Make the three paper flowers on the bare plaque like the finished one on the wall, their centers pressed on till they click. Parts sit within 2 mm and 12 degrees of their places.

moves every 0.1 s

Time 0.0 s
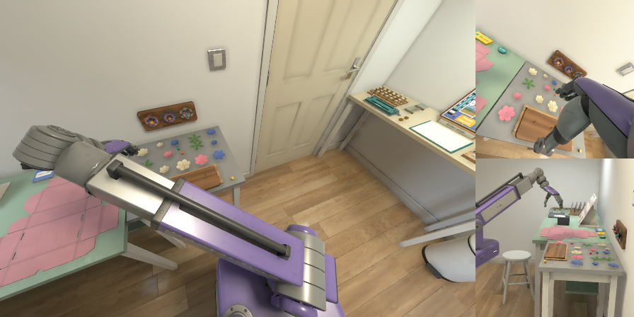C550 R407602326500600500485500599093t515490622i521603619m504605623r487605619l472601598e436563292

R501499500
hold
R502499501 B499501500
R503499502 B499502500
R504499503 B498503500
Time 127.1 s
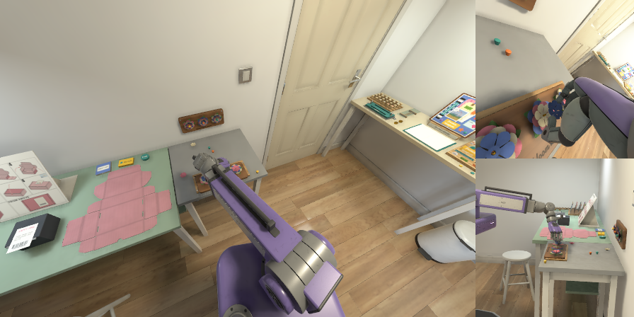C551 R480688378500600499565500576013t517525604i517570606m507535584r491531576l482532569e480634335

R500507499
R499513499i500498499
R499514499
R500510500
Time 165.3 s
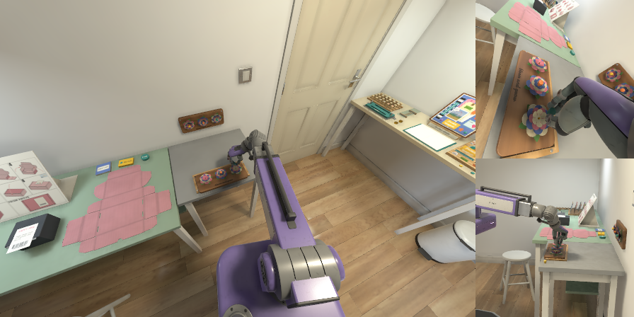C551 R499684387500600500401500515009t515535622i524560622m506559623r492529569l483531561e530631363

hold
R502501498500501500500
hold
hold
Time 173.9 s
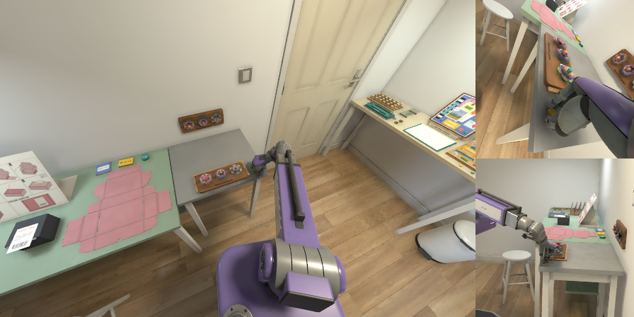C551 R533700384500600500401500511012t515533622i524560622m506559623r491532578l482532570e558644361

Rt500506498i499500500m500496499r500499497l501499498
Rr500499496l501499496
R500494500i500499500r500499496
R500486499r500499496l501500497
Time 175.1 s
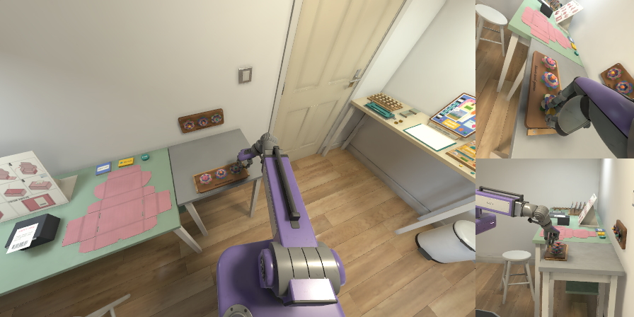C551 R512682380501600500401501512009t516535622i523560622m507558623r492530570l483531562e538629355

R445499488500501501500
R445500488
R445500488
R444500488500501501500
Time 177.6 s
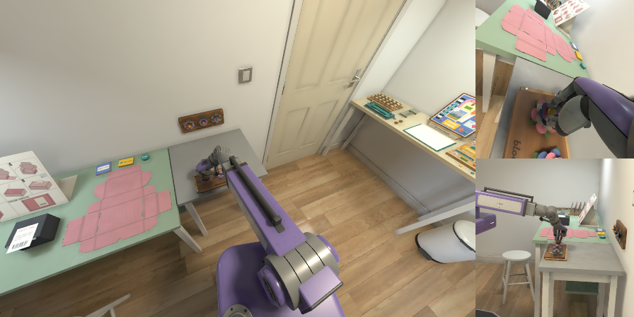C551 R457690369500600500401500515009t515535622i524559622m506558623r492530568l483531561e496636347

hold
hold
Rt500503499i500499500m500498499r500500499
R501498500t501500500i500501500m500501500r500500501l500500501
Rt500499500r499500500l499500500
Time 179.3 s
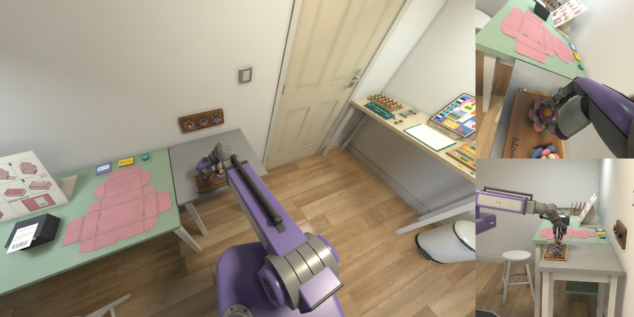C551 R458686369500600500401500515026t515527622i524568623m506568623r491531578l482532570e497633347

R514497504
R511500503
R507502501
R503504500
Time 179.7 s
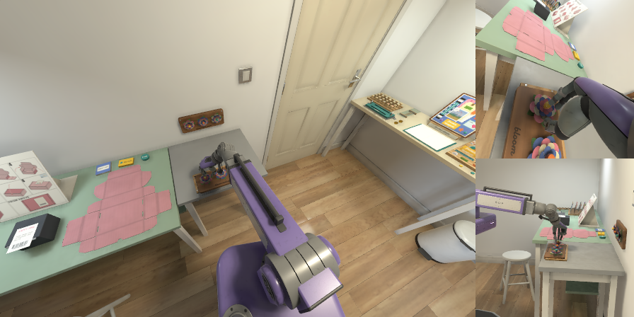C551 R462687370500600500401500515026t515527622i524568623m506568623r491531578l482532570e500633347

R502505500
R501507500
R502508499
R502511499
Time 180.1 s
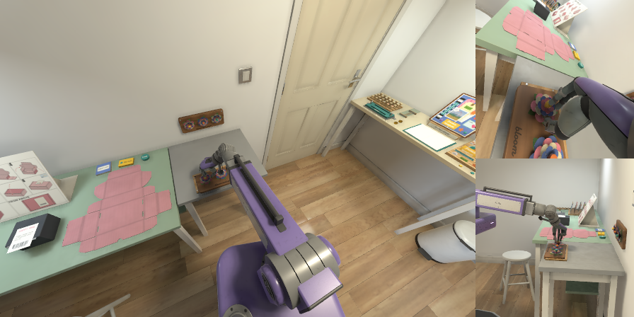C551 R460691373499600500401499515026t515527622i524568623m506568623r491531578l482532570e499637350

R503513500
R503513500
hold
hold
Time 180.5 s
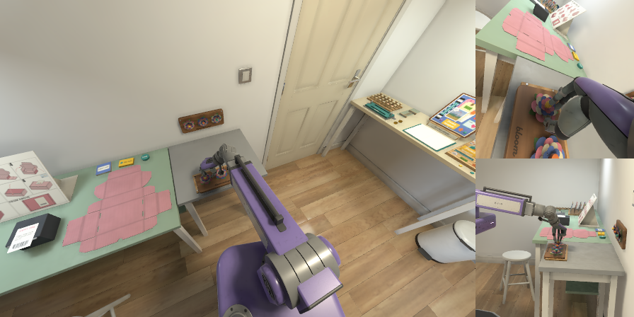C551 R460691373497600500401497515026t515527622i524568623m506568623r491531578l482532570e499638350

hold
R501509501
R501505501
R500501501
R500495500t500498500i500502500m501502500
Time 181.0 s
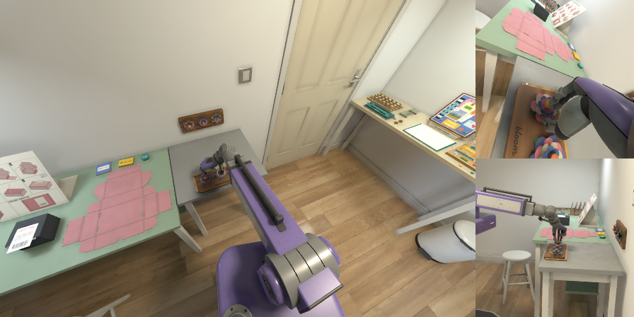C551 R460691373499600500401499515026t515527622i524568623m506568623r491531578l482532570e499637350

R500489500t500494500i500506500m501505500
R501481500t500491500i500510500m500508500
R501468500500498500500t500490500i500510500m500510500
R502457500500495500500t500489500i500510500m500511500
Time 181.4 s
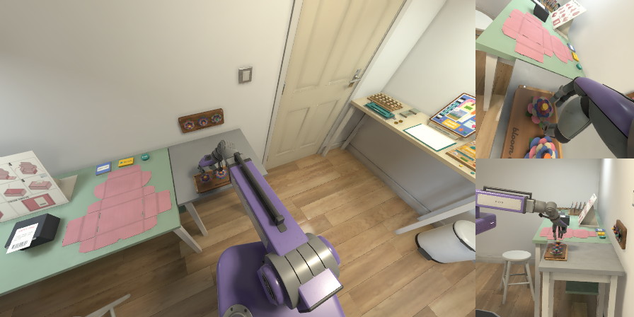C551 R462681371500600500401500514043t515519622i524577623m506577623r491531578l482532570e500629348

R504447501500491500500t500489500i500510500m500511500
R507445502500489500500t500489500i500511500m500511500
R512457505500488500500t500489500i500511499m500511500
R516472507500487500500t500489500i500510498m500511500
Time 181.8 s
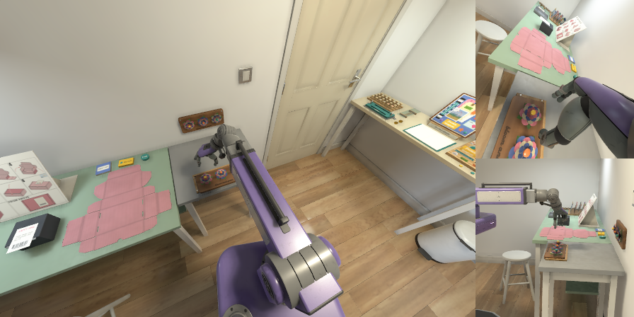C551 R464662371500600500400500501071t515505622i524591623m506591623r491531578l482532570e502613352

R516487508500489500500t500489500i500510498m500511500
R514495506500492500500t500489500i500509498m500510500
R508499503
hold
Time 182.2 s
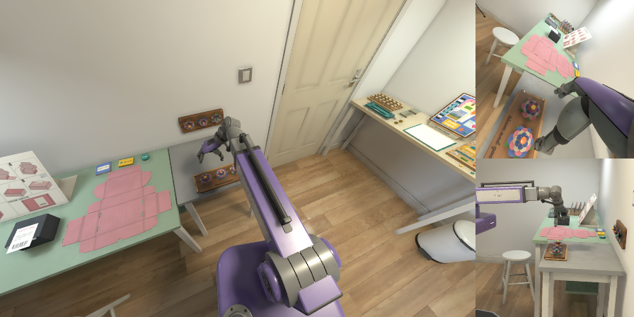C551 R469659374500600501401500489093t515493622i524601620m507602623r491531578l482532570e505610357

hold
hold
hold
hold
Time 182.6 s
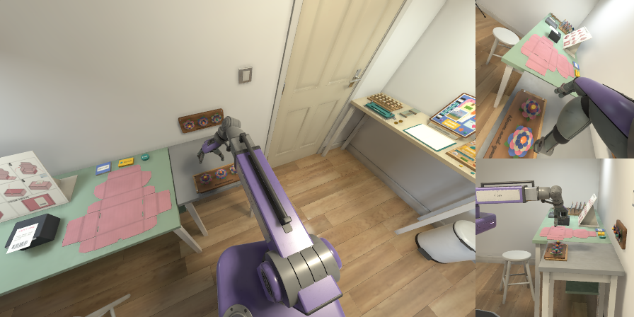C551 R469659374500600500401500489093t515490622i524603619m507604623r491531578l482532570e505610357

hold
hold
hold
hold
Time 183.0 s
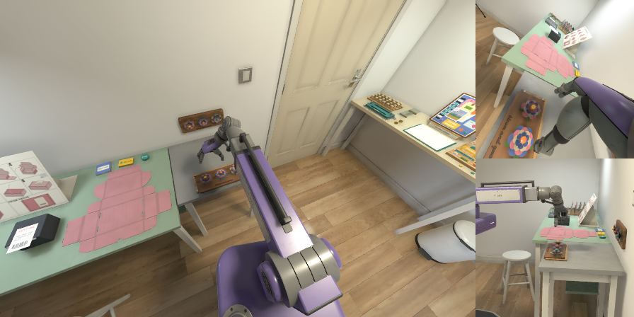C551 R469659374500600500401500489093t515490622i524603619m507604623r491531578l482532570e505610357

done
